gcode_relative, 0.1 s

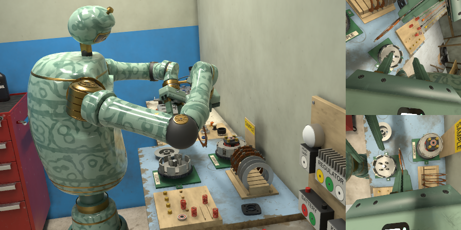R 437 -79 1072, 1 43 -90, 99 14 8, 2. L 356 -10 1066, 0 -65 -76, -71 -54 46, 53. Base. Camera 186 -1340 1519, 11 94 -31, 99 -14 -7

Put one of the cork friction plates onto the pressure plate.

T1 G91 G1 X-10.6 Y-1.4 Z-0.2 A2.8 B-5.8 C9.2 S0.2
